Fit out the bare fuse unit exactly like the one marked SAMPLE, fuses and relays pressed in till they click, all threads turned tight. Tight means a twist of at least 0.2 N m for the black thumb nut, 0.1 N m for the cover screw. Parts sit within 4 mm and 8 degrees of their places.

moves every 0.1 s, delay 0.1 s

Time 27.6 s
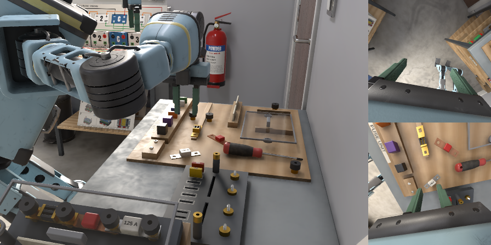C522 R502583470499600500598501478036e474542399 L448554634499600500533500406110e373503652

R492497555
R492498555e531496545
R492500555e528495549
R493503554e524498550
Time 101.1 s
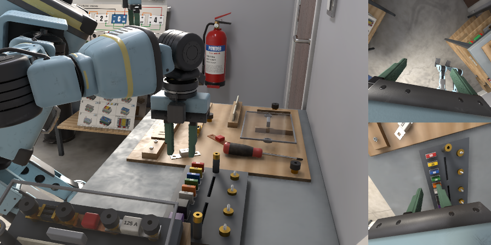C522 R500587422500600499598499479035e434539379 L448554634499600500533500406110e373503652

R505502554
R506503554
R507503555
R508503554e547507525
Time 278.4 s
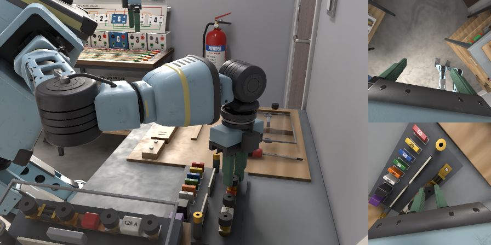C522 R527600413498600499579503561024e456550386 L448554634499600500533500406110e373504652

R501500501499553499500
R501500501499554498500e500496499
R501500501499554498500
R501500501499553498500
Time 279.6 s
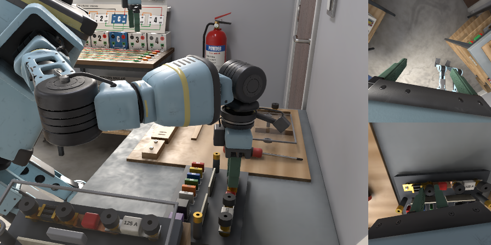C522 R527601413497600499485499401024e456550386 L448554634499600500533500406110e373504652

R502500499498554498500
R502500499498553499500
R502500499498551499500
R501500500499539499500
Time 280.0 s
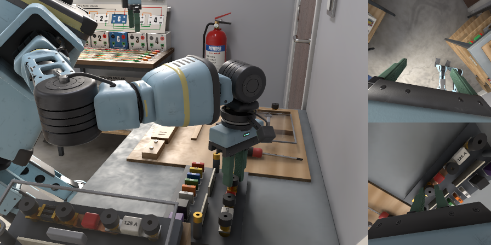C522 R527601413498600499419498441024e456550386 L448554634499600500533500406110e373504652

R500500501499526500500
R500500501500490500500
hold
hold
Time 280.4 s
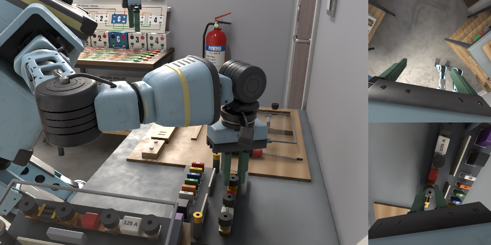C522 R527601413498600499406498467023e456550386 L448554634499600500533500406110e373504652

hold
hold
R500500500500504500490
R500500500500508500490
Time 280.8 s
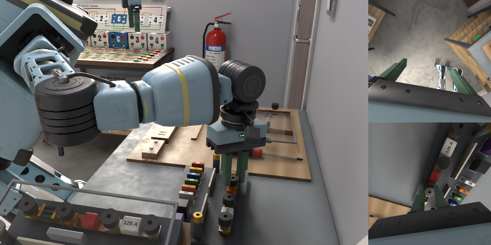C522 R527601413498600499408498462023e456550386 L448554634499600500533500406110e373504652

R501500500500511500490
R501500500500511500500
R501500500500508500500
hold
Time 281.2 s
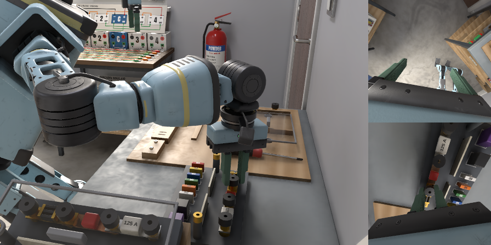C522 R527601413498600499403498475023e456550386 L448554634499600500533500406110e373504652

hold
hold
hold
R500500500500501500512
hold
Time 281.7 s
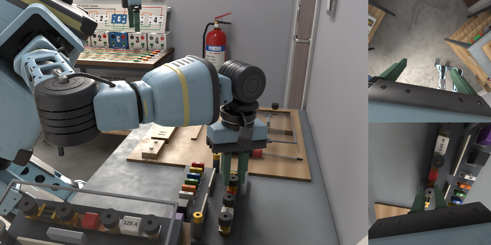C522 R527601413498600499403498476029e456550386 L448554634499600500533500406110e373504652

R500500500
hold
R500492500
R500479500
R500465500
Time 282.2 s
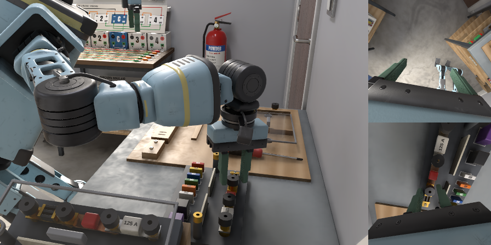C522 R527599413498600499403498477034e456550386 L448554634499600500533500406110e373504652

R500455500
R500453500
R500457500
R500466501e510494505
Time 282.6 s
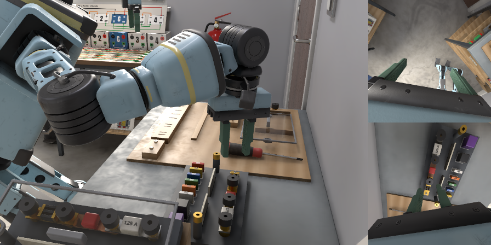C522 R527582412498600499403498476034e459549388 L448554634499600500533500406110e373504652

R500475500e504486501
R499484499e502487500
R499493499e500492499
hold
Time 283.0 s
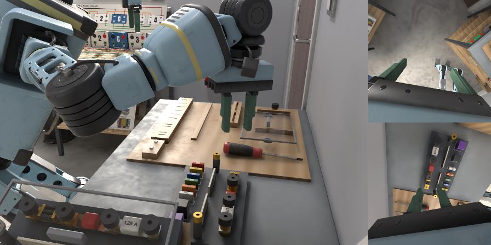C522 R527570413498600499403498476034e462546389 L448554634499600500533500406110e373504652

hold
hold
B501501500
B503505500
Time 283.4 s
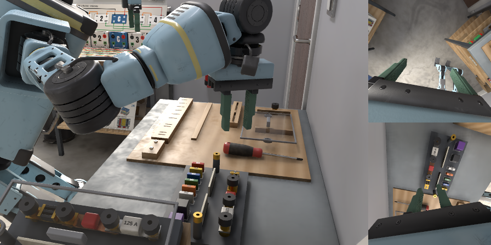C522 R527569412498600499403498476034e461545389 L448554634499600500533500406110e373504652

B506510499
B510516499
B513521499
B516526499
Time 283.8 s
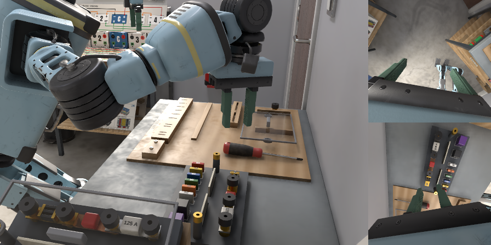C522 R528570418498600499403498477034e462545393 L450554640499600500533500406110e374504657

B519530498
B521533498
B522534498
B522535498
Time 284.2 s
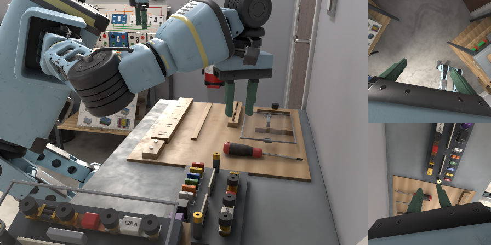C522 R532569433498600499403498477034e465545408 L454554655499600500532500405110e378504671

B522536498
B522535498
B521533498
B519531498
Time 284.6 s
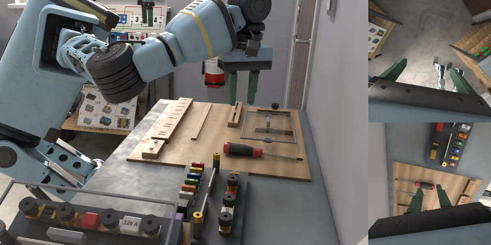C522 R535569450498600499403498478034e468545425 L459554673499600500532500405110e384504689

B517527498
B514523499
B511518499
B508513499
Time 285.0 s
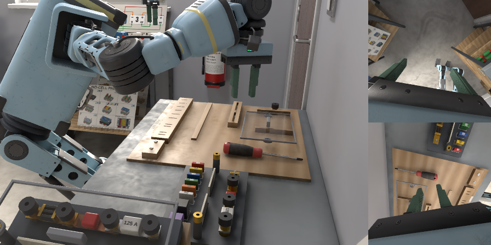C522 R538569462498600498402498478034e471545438 L463554685499600500531500405110e388504703

B505508500
hold
hold
hold
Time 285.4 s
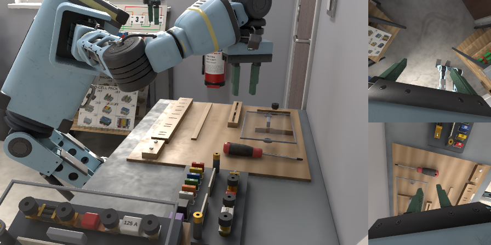C522 R539569465498600498402498478034e472545443 L464554689499600500531500405110e389504708

hold
hold
R494500513500493500508
R487500525500485500500
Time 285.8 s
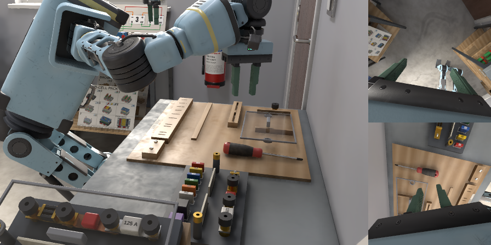C522 R538569465498600499403498477034e472545443 L464554688499600500531500405110e389504707

R484499531500482500500
R484499533500481500500
R486500534501481500500
R488500535501481501500
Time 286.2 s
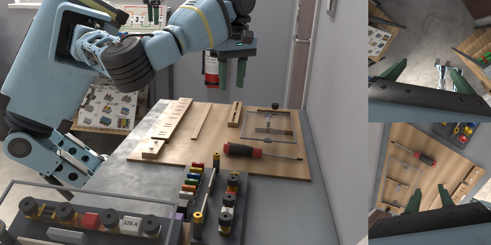C522 R531569479499600498413498451042e471545442 L464554688499600500531500405110e389504707

R491499536500481501500
R495499536500481500500e516501510
R500499536501481500500e518498512
R504499536501481500500e522499516
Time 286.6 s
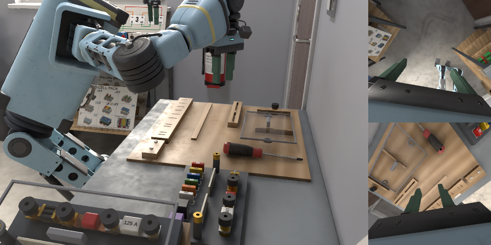C522 R528569494499600498430498429042e477546446 L464554688499600500531500405110e389504707

R508500535500481500500e526500521
R513500534500481501500e525499521
R518499532501482500500e524496522
R521499530501482500500e522493522
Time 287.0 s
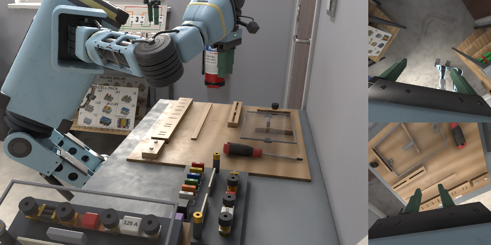C522 R532569510499600498453498412042e487545454 L464554688499600500531500405110e389504707

R525499527500481500500e521489524
R527499525500481500500e520486525
R529500522501481500500e517484523
R530501520501481500500e515483522
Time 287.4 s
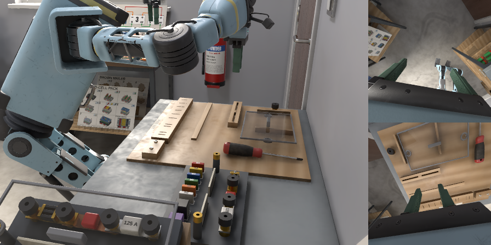C522 R543568521499600498480498402042e497541465 L464554688499600500531500405110e389503707

R531499519500481499500e514482525 Le500500500
R531500519500481499500e514488527
R532504519500481499500e515493530
R531507518501481500500
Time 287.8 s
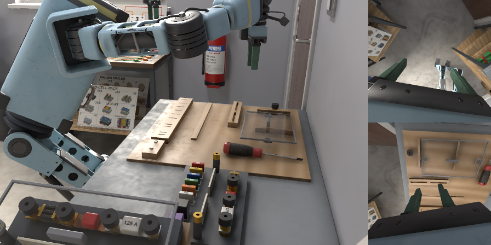C522 R556569530499600499509499400042e503534476 L464554688499600500531500405110e389504707

R530510518501481500500
R529514517500481499500
R527519516500481499500
R524523514500481499500
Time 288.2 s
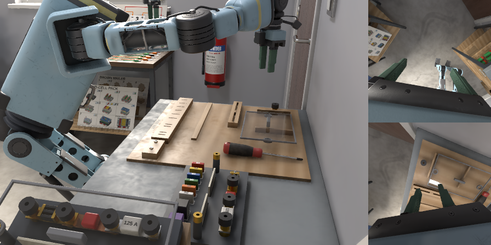C522 R569573538500600499537499407042e509534490 L464554688499600500531500405110e389504707

R520528512500481500500
R517531510500481500500
R512533507501482499500
R508534505501482499500
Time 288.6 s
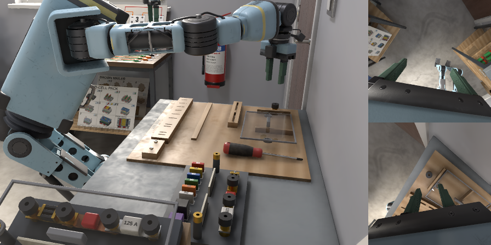C522 R577586543500600499562500421042e512539502 L464554688499600500531500405110e389504707

R504529502500485500500
R502522501500488500500
R501512501
hold
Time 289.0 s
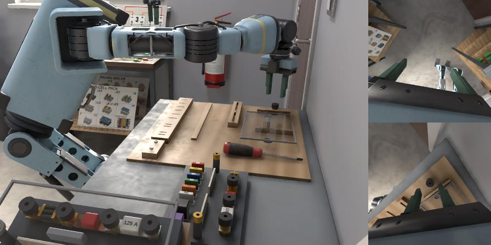C522 R579597544500600500577500436042e513544504 L464554688499600500531500405110e389504707

R500500500500500500500
hold
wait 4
R501511500
R501523501
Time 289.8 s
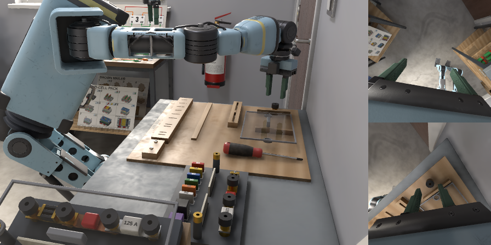C522 R579598544500600500577500436042e513545504 L464554688499600500531500405110e389504707

R501524501
R502516500
R501508500
hold
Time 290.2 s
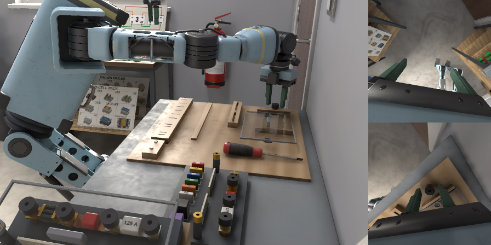C522 R580607544500600500577500436042e513549505 L464554688499600500531500405110e389504707

hold
hold
R500500500500500500477
hold
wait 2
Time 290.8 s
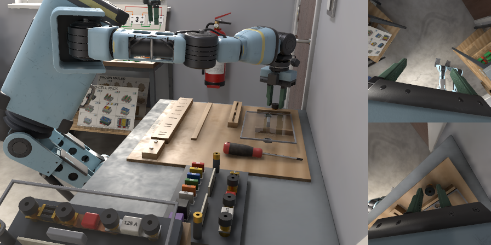C522 R580607544500600500577500436027e513549506 L464554688499600500531500405110e389504707

hold
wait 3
R500484500
R499468499500499500500
R495457494500495500500
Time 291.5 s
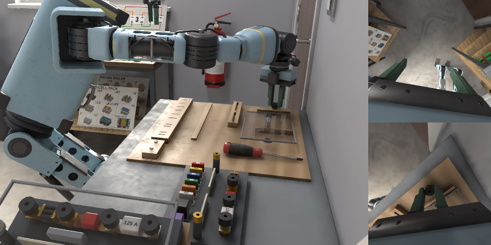C522 R580605544500600500577500436024e513548505 L464554688499600500531500405110e389504707

R489457487500491500500
R480467475500486500500
R471482463500483500500
R468492456500482501500
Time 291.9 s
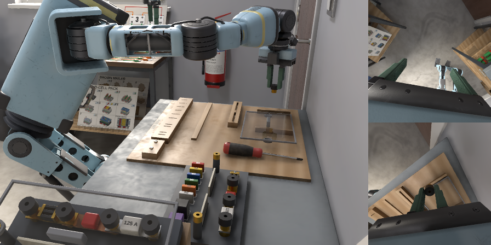C522 R575587538501600500584499446024e511541495 L464554688499600500531500405110e389504707

R467497455500481501500
R469499455500481501500
R472499453500481501500
R475499450500481501500
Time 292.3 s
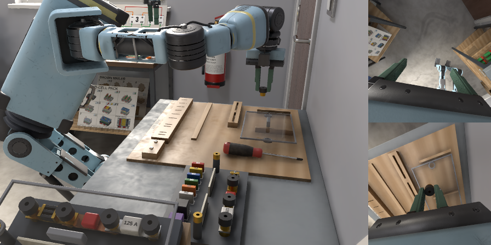C522 R562585519501600500596499472024e501541471 L464554688499600500531500405110e389504707

R477499449500481501500
R479499449500481501500
R480499449500481500500
R481498449500481500500
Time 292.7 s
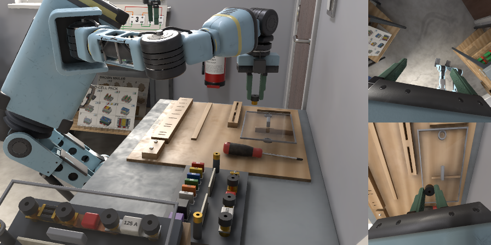C522 R552584497500600501600500500024e488542455 L464554688499600500531500405110e389504707

R483498448500481500500
R484498447500481501500
R484499447499481501500
R484499448499481500500
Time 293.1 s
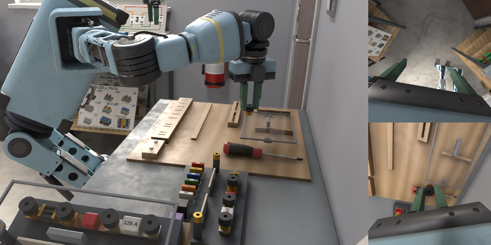C522 R544583474500600501596500529024e474543444 L464554688499600500531500405110e389504707

R484498448500481500500
R483498448500481500500
R483500448500481500500
R484503448500481500500
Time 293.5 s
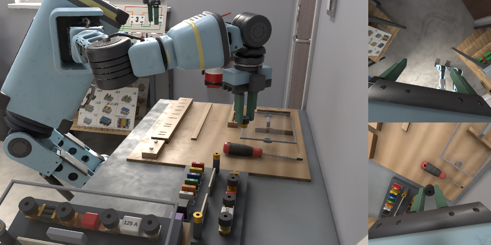C522 R537583451500600501584500554024e463543438 L464554688499600500531500405110e389504707

R485508450500482500500
R489518462499484500500e487504496 Le500500500
R493527475499487500500
R497526488
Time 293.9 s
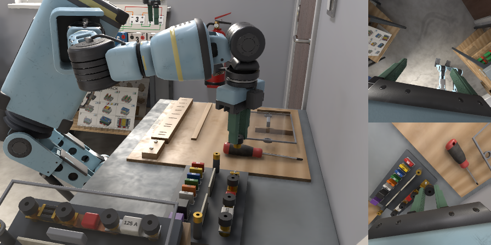C522 R531587431500600501567499574024e455543435 L464554688499600500531500405110e389504707

R498522496500498500500
R500512500
hold
hold
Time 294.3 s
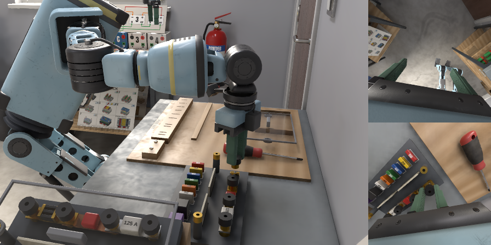C522 R531596427500600501562499579024e454544435 L464554688499600500531500405110e389504707

R500499501
hold
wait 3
R500501500
R501502500499500500500
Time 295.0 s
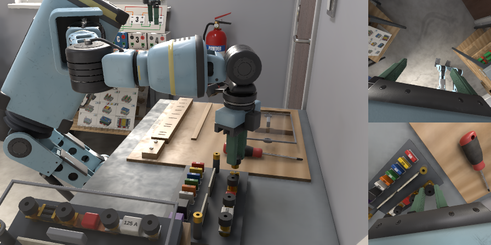C522 R531596428500600501562499578024e454544434 L464554688499600500531500405110e389504707

R501503500
R500505500499500501500
R500506500
R500506500500500500500
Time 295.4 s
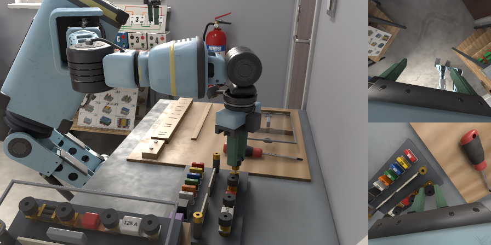C522 R531597428499600500562500578024e454544435 L464554688499600500531500405110e389504707

R500505500
R500505500
R500504500
hold
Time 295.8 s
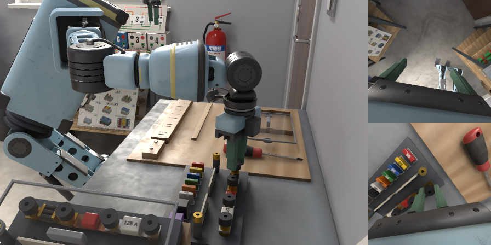C522 R531599428500600500562500578024e454544435 L464554688499600500531500405110e389504707

R500500500
hold
hold
hold
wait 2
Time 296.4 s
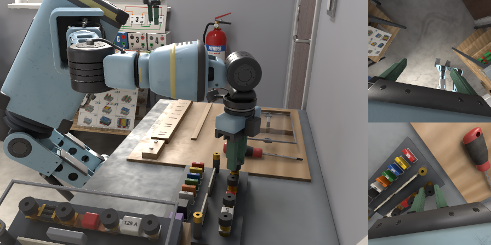C522 R531599428499600500562501578024e454544435 L464554688499600500531500405110e389504707

R500500500500523500506
R500500500500545500500
R500500500500554500500
R500500500500555500500
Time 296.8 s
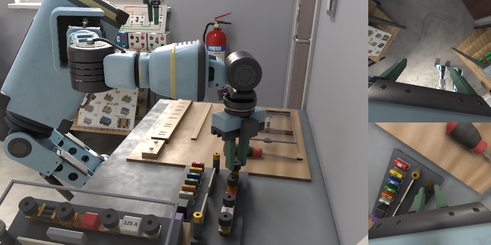C522 R531599428499600500589501546024e454544435 L464554688499600500531500405110e389504707

R500500500500555500500
R500500500499554500500
R500500500499555500500
R500500500500555500500
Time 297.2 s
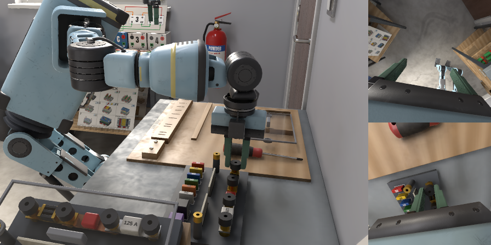C522 R531599428499600500594501466024e454544435 L464554688499600500531500405110e389504707

R500500500500555499500e499503500 Le500500500
R500500500499555500500
R500500500499555500500
R500500500499555499500
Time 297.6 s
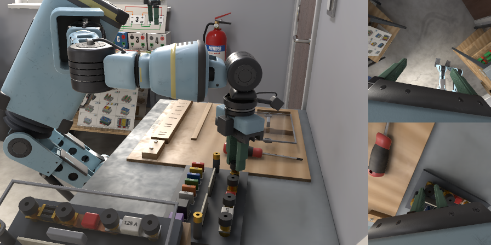C522 R531599428499600500539500408024e454544435 L464554688499600500531500405110e389504707

R500500500499555499500
R500500500499555500500
R500500500500555500500
R500500500499555500500
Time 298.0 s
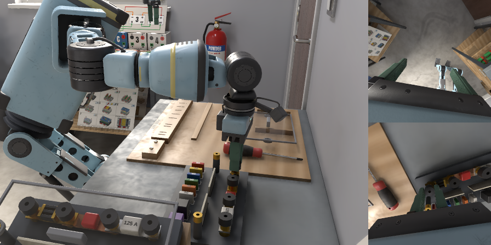C522 R531599428500600500459500409024e454544435 L464554688499600500531500405110e389504707

R500500500499555500500e500503500 Le500500500
R500500500499555500500
R500500500500555500500
R500500500500555500500
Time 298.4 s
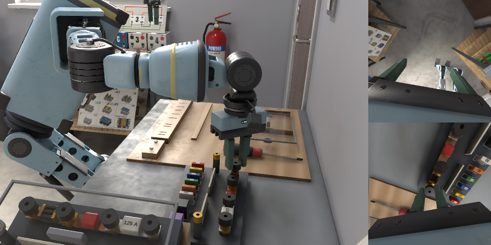C522 R531599428499600500405499468024e454544435 L464554688499600500531500405110e389504707

R500500500500555500500
R500500500500555500500
R500500500499554500500
R500500500499554500500
